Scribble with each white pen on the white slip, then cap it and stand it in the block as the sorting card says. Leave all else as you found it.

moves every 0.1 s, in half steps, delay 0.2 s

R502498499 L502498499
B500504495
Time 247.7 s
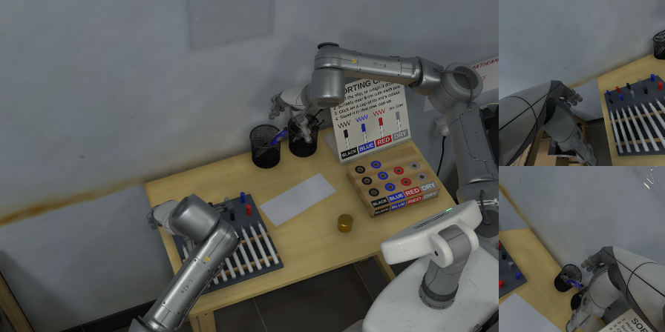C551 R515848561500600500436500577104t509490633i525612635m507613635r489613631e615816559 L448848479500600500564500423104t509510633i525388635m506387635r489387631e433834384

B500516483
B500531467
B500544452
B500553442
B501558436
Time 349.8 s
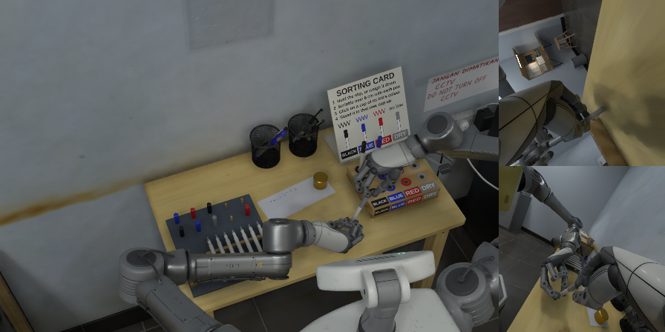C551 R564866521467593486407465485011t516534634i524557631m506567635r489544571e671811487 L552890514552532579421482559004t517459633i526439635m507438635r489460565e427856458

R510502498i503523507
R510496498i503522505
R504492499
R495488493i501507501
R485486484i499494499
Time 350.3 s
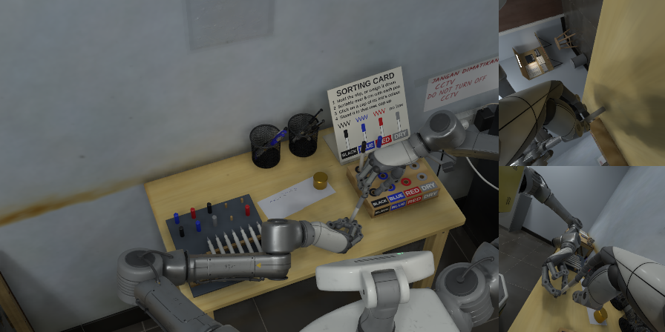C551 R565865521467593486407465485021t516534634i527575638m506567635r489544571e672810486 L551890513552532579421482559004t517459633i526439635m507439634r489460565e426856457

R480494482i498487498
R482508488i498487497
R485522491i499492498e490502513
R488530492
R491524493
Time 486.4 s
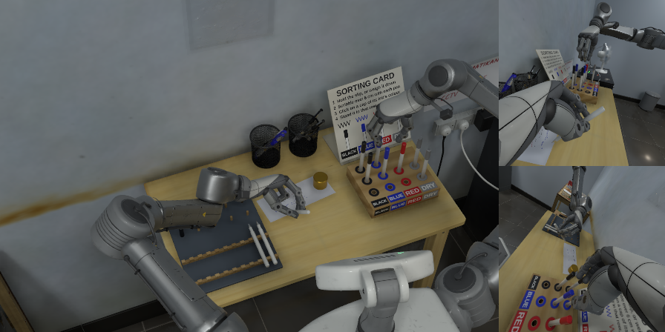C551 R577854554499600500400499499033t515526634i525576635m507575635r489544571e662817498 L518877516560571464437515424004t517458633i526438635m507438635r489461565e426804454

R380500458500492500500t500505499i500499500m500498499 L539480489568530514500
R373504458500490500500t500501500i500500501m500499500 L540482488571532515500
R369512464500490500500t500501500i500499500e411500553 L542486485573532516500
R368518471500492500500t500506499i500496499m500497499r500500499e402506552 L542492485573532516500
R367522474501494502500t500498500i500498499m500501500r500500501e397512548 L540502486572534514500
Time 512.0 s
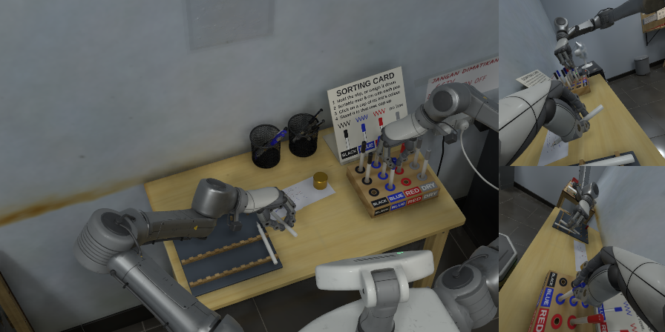C551 R582865544501600500400501500002t517541634i526558635m507559635r489546560e670821491 L512881511539591488419528448004t517457632i525436635m506438634r489454560e418803446

R499498496t496509497 L585472571461478483500t500477490
Rt496509497 L568498563465480484500t500477490
Rt496509497 L551524551471484486500t500477490
Rt496509497 L527542534478488489500t500477490
Rt496509497 L512542519486490493500t500476490
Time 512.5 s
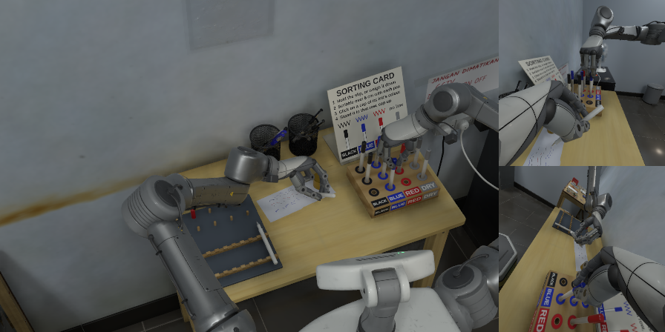C551 R582865544501600500400501500002t517541634i526558635m507559635r489546560e670821491 L535876529556576466434516427004t517458633i525436635m506438634r489454560e441802465

Rt496509497 L503526507494494496500t499476489
Rt496509497 L502508499t499476489
Rt496509497 L499500498500498500500t499476489
Rt496509497 Lt499476489
Rt496509497 Lt499476489
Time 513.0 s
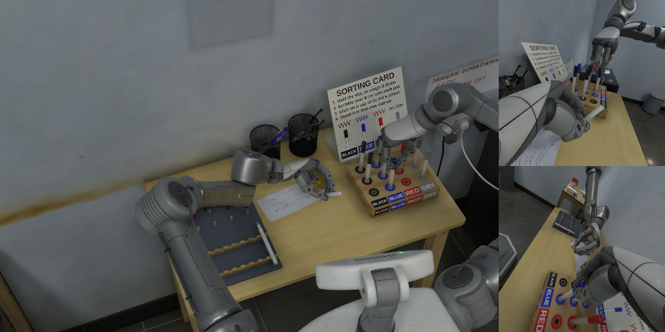C551 R582865544501600500400501500002t517541634i526558635m507559635r489546560e670821491 L538882533561570462438512422004t517458633i524436635m506438634r489454560e446810471

Rt496509497 Lt499476489
Rt496509497 Lt499476489
Rt496509497 Lr500503502
Rt496509497
Rt496509497 Lr500503502
Rt496509497 Lr500503502
Rt496509497 Lr500503502
Rt496509497 Lr500503502
Rt496509497
Rt496509497
Rt496509497
Rt496509497
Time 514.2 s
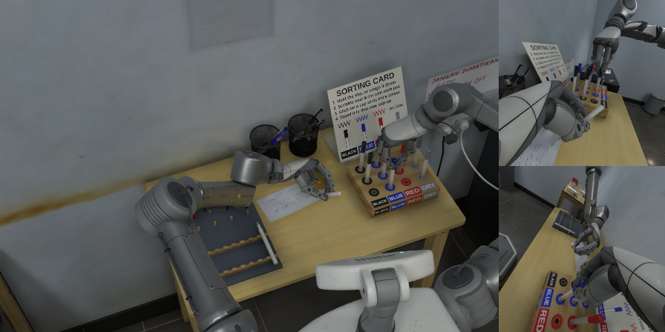C551 R582865544501600500400501500002t517541634i526558635m507559635r489546560e670821491 L538882533561570462439512422004t517458633i524436635m506438634r489461565e446810471

Rt496509497
Rt496509497
Rt496509497
Rt498505499i499499500m500497499 L502502499
Rt500501500i500499500m500499500 L506512504502502499500
Rt500499500i500501500m500501500 L508518503
L503520497
Rt500499499i500502499m500501499 L497514486
Ri500502500 L491506482
Rt499495500i500506500m500505500r500500501 L487500484
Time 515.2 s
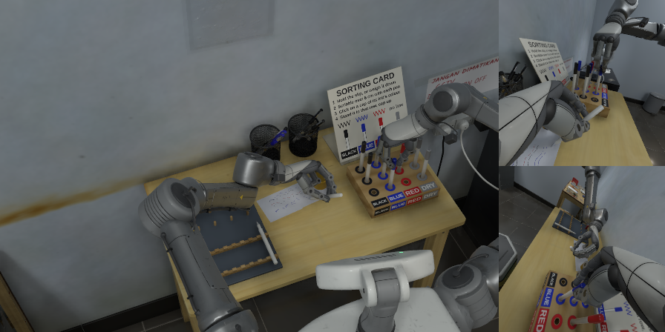C551 R582865544501600500400501500005t517539634i526559635m507561635r489546560e670821491 L539886534561570462438513423004t517458633i524436635m506438634r489461565e447813472

Rt499491500i500510500m500511500r500498505 L483500490
Rt498489500i500512500m500512500r500499506 L481500495
Rt498491500i500511500m500510500r500499506 L479500496
R499490498i500507501r500499506 L480498493
R499476496 L484498487
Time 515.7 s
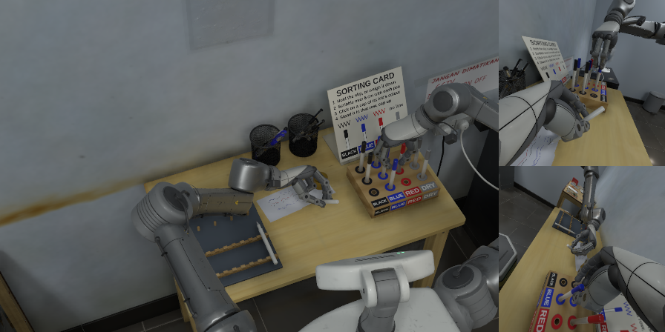C551 R582865544501600500400501500023t515531634i526569635m507571635r489545565e670821491 L536887531561570463438513423004t517458633i524437635m506438634r489461565e443814470

R499466496r500499503 L486498482
R499462496i499500500 L487500479
R499462498 L485500484
R499466498 L482498492
R499474498 L481500495
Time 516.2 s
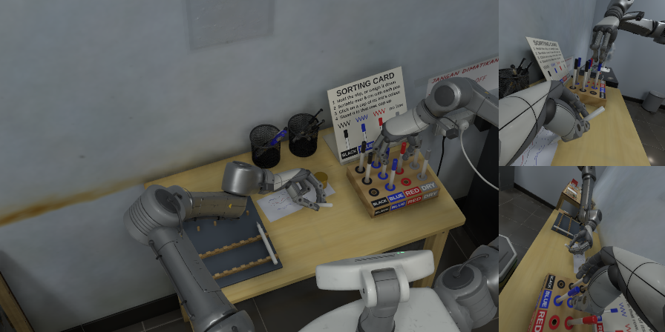C551 R582859544501600501400501500035t514525634i526576636m507576635r489543571e670819491 L532887528561570463438513423004t517458633i524437635m506438634r489461565e439813468

L479500496
L480500493
L484498487
L486498482
L486498482
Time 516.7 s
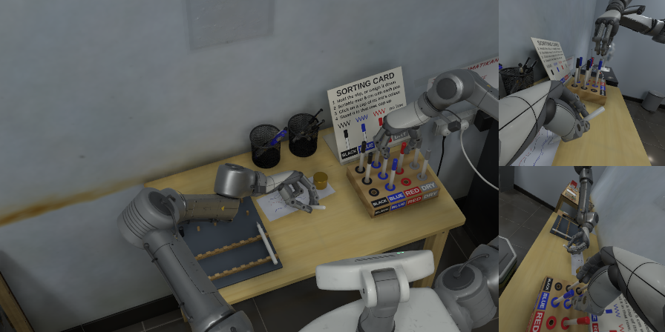C551 R582854544501600500400501500035t514525634i525576635m507576635r489543571e669818491 L527887527561570463438513423004t517458633i524437635m506438634r489461565e436812466

L485498484
L483500490
L481500495
L479500496
L480498493
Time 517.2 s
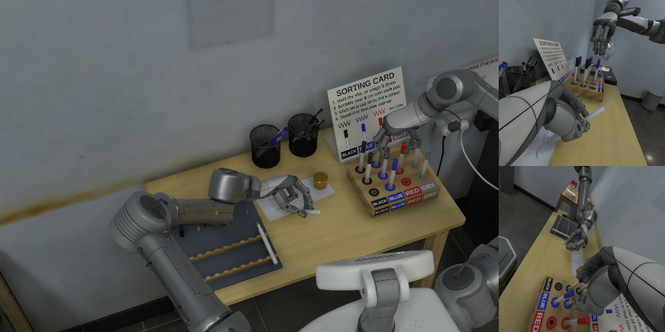C551 R582854544501600500400501500035t514525634i525576635m507576635r489543571e669818492 L523887523561570463438513423004t517458633i524437635m506438634r489461565e432812463

L484498487
L486494486
L485488491
L490476491
L500466483
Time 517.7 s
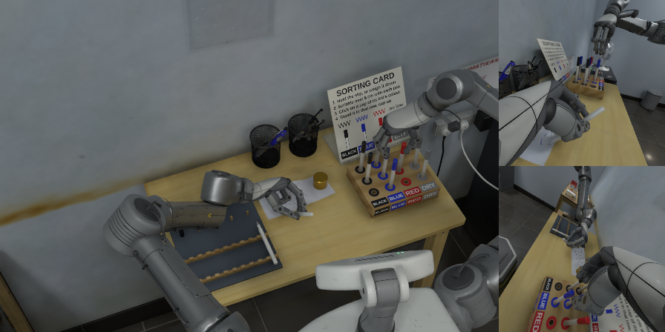C551 R582854544501600500400501500035t514525634i525576635m507576635r489543571e669818492 L519887521561570463438513423004t517458633i524437635m506438634r489461565e430811461

L507460475
L510462472
L510474477
L506486487
L502494495
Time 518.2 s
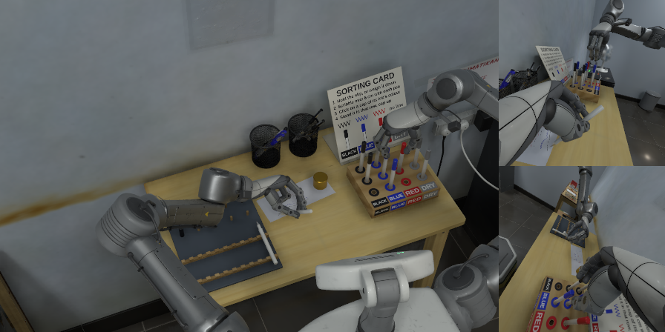C551 R582854544501600500400501500035t514525634i525576635m507576635r489543571e669818491 L519879517561570463438513423004t517458633i524437635m506438634r489461565e427805457

hold
hold
hold
Rt500503500i500496500m500497500 L507494495512506502500
Rt501504500m500496500 L515490494526512505500
Rt500501500i500499500m500499500 L523484493541520510500
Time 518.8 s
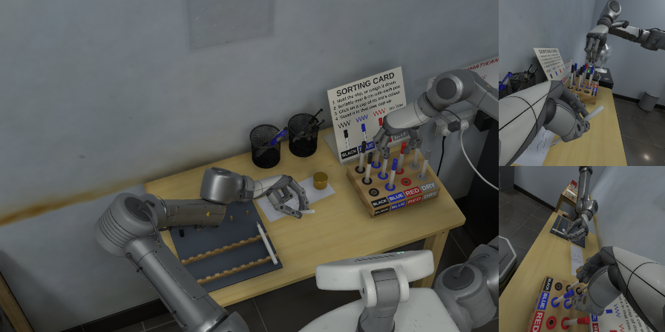C551 R582854544501600500400501500035t514525634i525576635m507576635r489543571e669818492 L520877516561570462438513423004t517458633i524437635m506438634r489461565e427803456

Rt500506499i500497499m500498499r500500499 L527482491552526511500
Rt500501500i500499500m500499500r500500501 L533480491559530513500
Rt500502500i500498500r501500500 L535480490564532515500
Rt500507498i500496499m500496499r500500498 L535482490566532514500
Rt500499500i501500500m500501500r500500501 L534488488566534514500
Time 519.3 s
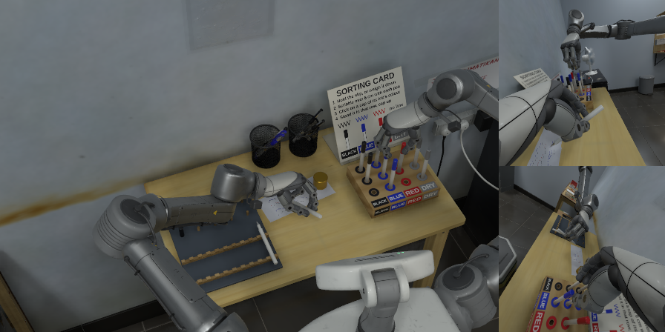C551 R582854544501600500400501500025t515531633i525571635m507572635r489543571e669818491 L526875515548586482423532445004t517458633i524437635m506438634r489461565e426805455

Rt500498501m500500501r500500501 L534496488566534514500
Ri500503501 L534502488564532513500
L534510488564532513500
R496496495 L534514488566534514500
R476496488500498500500 L532518489566534514500
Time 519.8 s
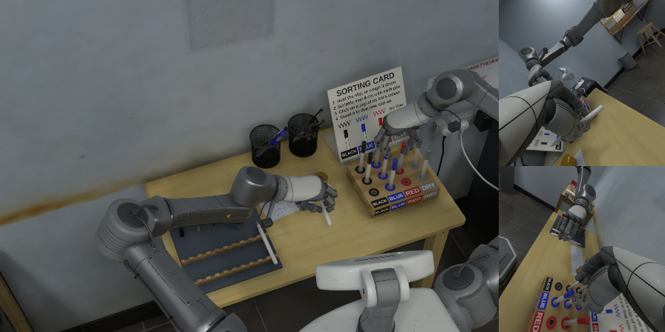C551 R582854544501600500400501500026t515530634i526571635m507572636r490543572e669818492 L535873515536590524408539494004t517458633i524437635m506438634r489461565e426810457

R449496480500496500500 L530520490564532513500
R419498470500492500500 L530522490564532513500
R396496460501490502500 L529522491564532515500
R381500457501490502500 L530522490564532515500
R373504458500492500500 L529522492562532514500
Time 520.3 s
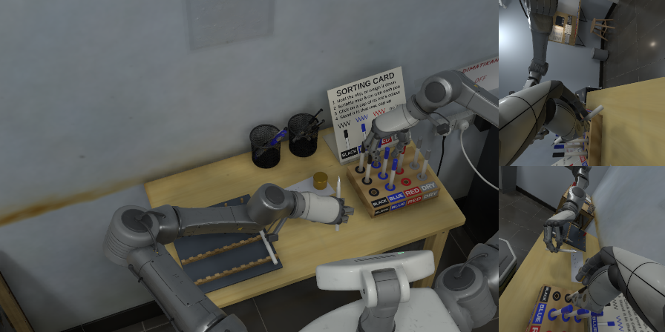C551 R572854541501600500400501496026t515529634i525572636m507571636r490543572e665819496 L544877514539568562410515540004t517458633i524437635m506438634r489461565e427821460

R369512464500492500500 L524530495552526511500
R367518470501492502500 L516538496538520508500
R368522473501492502500 L509540496521512504500
R369522475501494502500 L503536497
R367524476501494502500 L500522496
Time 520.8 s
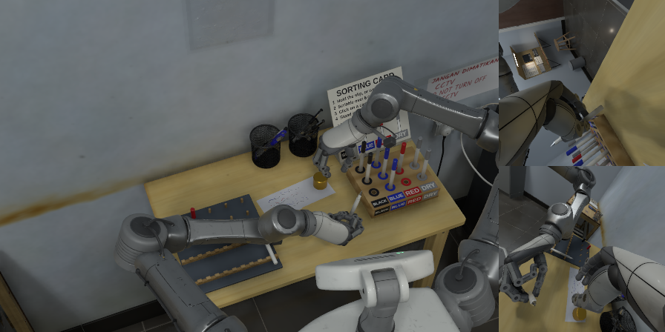C551 R539857531501600500401501488026t515529634i525572636m507571636r490543572e643822513 L551884514551537578423478560004t517458633i524437635m506438634r489461565e430833464

R367524476501494504500 L499510496
R367524476501494504500
R370526477503494501500
R368526478501492502500
R368526478501492504500
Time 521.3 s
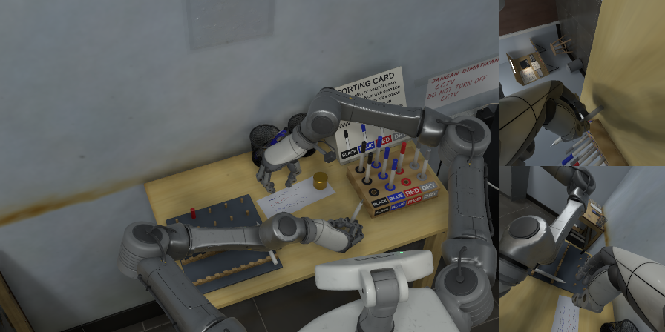C551 R504863525501600500402501482026t515530634i525572636m507571636r490543572e612825523 L552890514552534578424476561004t517458633i524437635m506438634r489461565e430839464

R368524478501494504500
R370524477503494501500
R370524477503494501500
R373526478501494504500
R387534481501496504500
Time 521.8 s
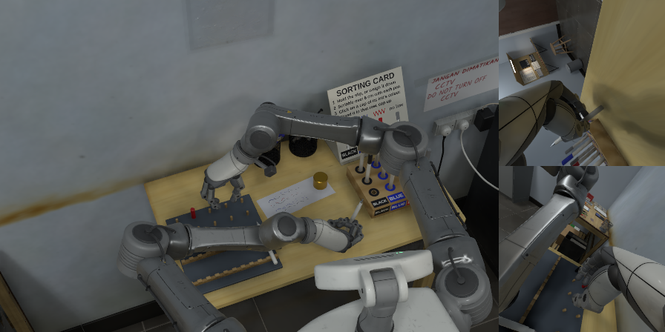C551 R469870519501600499403501475026t515529634i525572636m507571636r490543572e577828522 L552890514552535578424476561004t517458633i524437635m506438634r489461565e430839464

R408544485503496503500 L502498499
R448548493
R482544499
R501528502
R504512500
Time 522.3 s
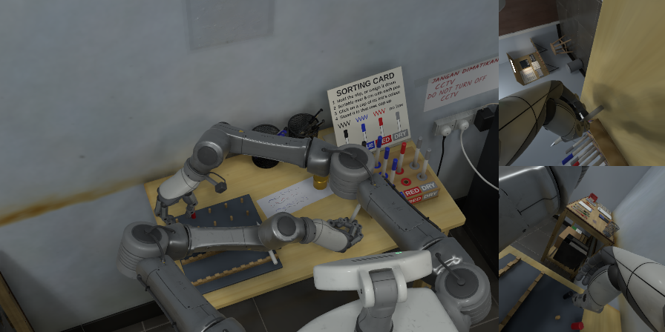C551 R443881515501600500404501471026t515530634i525572636m507571636r490543572e549834511 L551890514552535578424476561004t517458633i524437635m506438634r489461565e430839464

hold
hold
hold
hold
hold
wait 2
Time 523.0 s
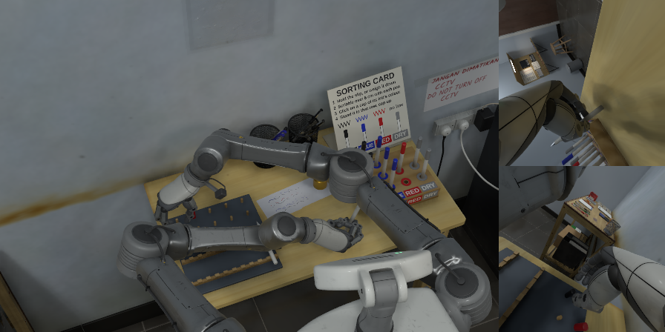C551 R442885515500600500404500471026t515530634i525572636m507571636r490543572e549837511 L551890514552535578424476561004t517458633i524437635m506438634r489461565e430839464

R506498500 L504498499
hold
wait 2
R504512500t500503500i500498500m500497500
R505528502t501506500i500495500m500494500
R504532500498500501500i500494500
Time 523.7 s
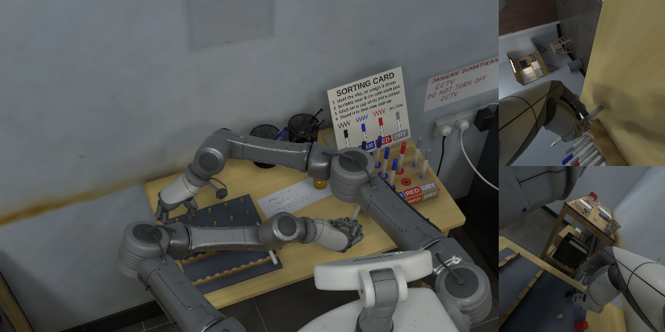C551 R443885515500600500404500471026t515530634i525572636m507571636r490543572e550837511 L552890514552535578424476561004t517458633i524437635m506438634r489461565e431839464

R504524499t501505500i500494500m500494500
R503516497500500500500t501504500i500494500m500494500
R503510497t501504500i500494500m500494500
R501504497t501504500i500494499m500494499
Rt501504500m500494499
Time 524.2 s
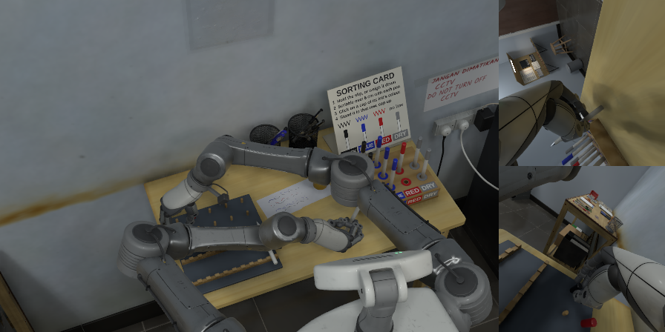C551 R443892516500600500404500471011t516537634i526564636m507563636r490543572e550841511 L552890514552535578424476561004t517458633i524437635m506438634r489461565e431839464

Rt500504499m500498499
R504496499t501510496i499496498m500496497r500500497
R504478499t502516494i498493497m499494496
R506458500t501515494i498492497r500500497
R519444503t501513495i498491497r500500497
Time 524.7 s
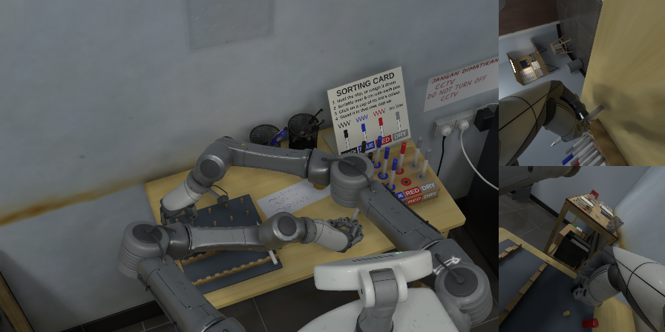C551 R443892516500600500404500471004t517539634i526561635m507559635r490543571e550841511 L552890514552535578424476561004t517458633i524437635m506438634r489461565e431839464

R539440510499500503500t501512496r500500497
R573448520497502503500t500511496r500500497
R606458528496502506500t500511496r500500497
R623464532494502507500t500512496r500501497
R626464535494502507500t500512496r500501497
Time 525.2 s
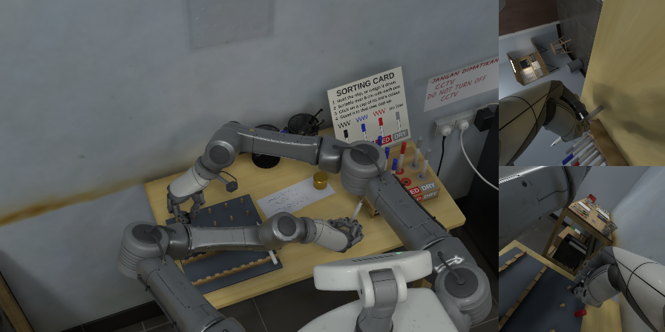C551 R451880518498600499404498472001t517542633i526560635m506558634r490543566e560835516 L551889514552535578424476561004t517458633i524437635m506438634r489461565e431839464

R626464533494504507500t500512496
R627464533492502507500t500512496r499501498
R627464533491502506500t500512496
R626464535493502505500t500512496r500501499
R626464533493502505500t500512496r500502499
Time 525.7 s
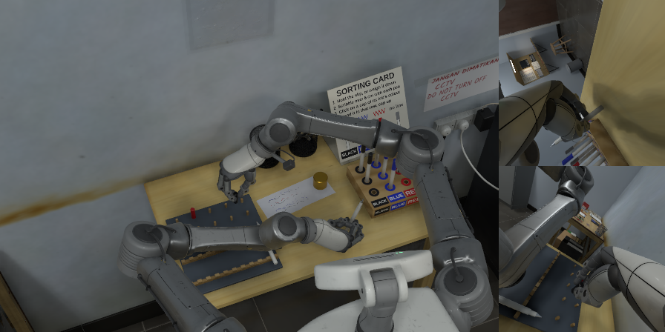C551 R483870527490599496404490475001t517541633i526560635m506557634r489545562e595834524 L552890514552535578424476561004t517458633i524437635m506438634r489461565e430839464

R626464533494502507500t500512496
R625466532494502507500t500512496
R626466529494502507500t500512496
R627470516492502507500t499512496i498491497
R628474496493504509500t499512496
